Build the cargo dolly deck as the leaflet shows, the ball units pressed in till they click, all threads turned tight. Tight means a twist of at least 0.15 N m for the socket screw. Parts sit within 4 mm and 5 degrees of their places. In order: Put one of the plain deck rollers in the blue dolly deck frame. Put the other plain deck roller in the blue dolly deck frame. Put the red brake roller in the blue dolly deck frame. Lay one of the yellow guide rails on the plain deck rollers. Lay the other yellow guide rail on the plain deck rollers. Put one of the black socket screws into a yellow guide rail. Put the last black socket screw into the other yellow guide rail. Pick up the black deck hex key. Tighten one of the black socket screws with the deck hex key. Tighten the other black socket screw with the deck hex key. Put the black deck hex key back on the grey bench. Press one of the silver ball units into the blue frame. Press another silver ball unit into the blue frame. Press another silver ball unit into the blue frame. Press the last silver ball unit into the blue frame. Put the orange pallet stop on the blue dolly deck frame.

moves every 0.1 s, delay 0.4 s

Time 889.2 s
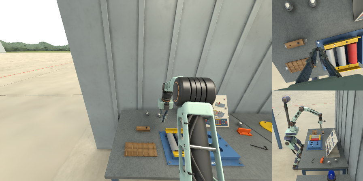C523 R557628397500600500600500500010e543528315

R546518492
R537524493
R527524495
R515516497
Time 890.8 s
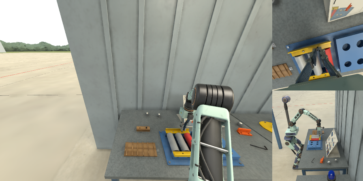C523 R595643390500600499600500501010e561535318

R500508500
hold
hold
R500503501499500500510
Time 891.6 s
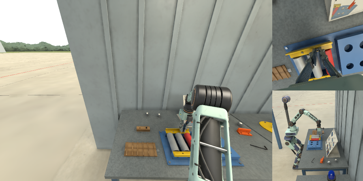C523 R595647390500600499600500501010e562536320

R500487500
R497473501
R485470504
R470477507
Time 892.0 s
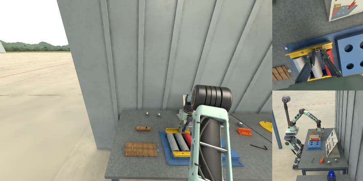C523 R595647390500600499600500501019e562536319

R457490510
R451501512500500500500
R450505513
R448504513
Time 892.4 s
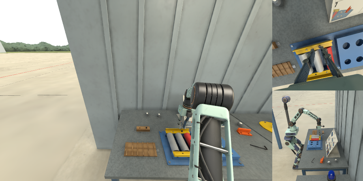C523 R591637391500600499600500501026e559533317

R448503512501500501500
R449503512
R450505512
R449509513
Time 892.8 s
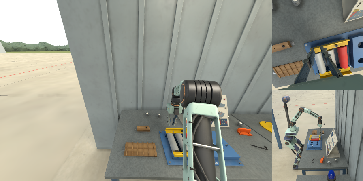C523 R570636396501600499600499501026e550531318

R452514512
R453518512
R459518511
R466515508
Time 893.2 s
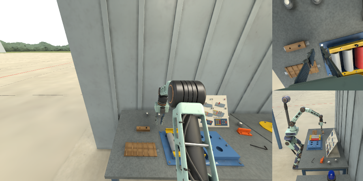C523 R549638400500600500600500501026e541532320

R481508504
hold
R501500500
hold
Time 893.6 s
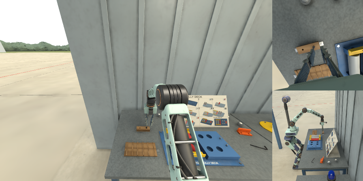C523 R527646406500600500600500501026e532538325

R500502501
R500512502
R500521503499500500500
R500520503
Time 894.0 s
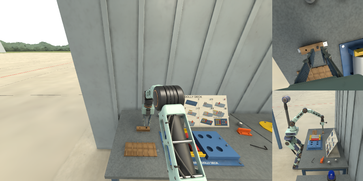C523 R524647406500600500600500501026e530539327

R500513501
R500506500
hold
hold
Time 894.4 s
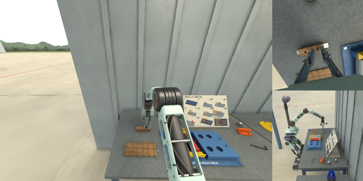C523 R524653407500600499600500501026e530542329

R501500500500500500474
hold
R500500500
hold
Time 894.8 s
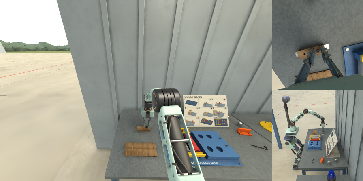C523 R524656407500600499600500501026e530544330

hold
hold
hold
hold
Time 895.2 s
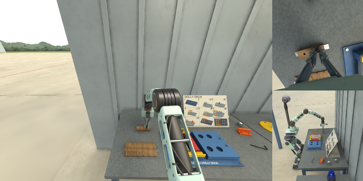C523 R524656407500600499600500501011e530544330

R500494500
R500487500
R500482500
R501479499
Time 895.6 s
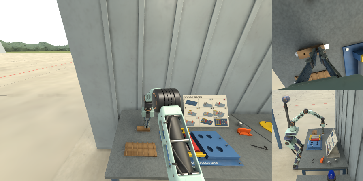C523 R524656407500600499600500501010e530544330

R505469494
R511463487
R521468476
R530479467
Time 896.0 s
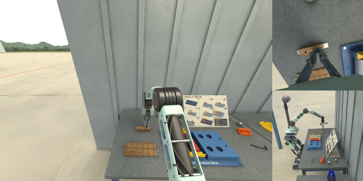C523 R524650407500600499600500501010e530542329

R533489463
R535494461
R535498461
R535499461500500499500
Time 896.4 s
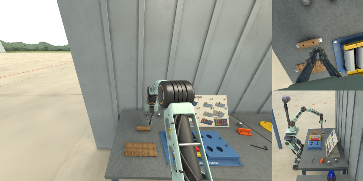C523 R531636400500600500600500501010e533532320

R535500461
R535500460
R535502461
R535503461
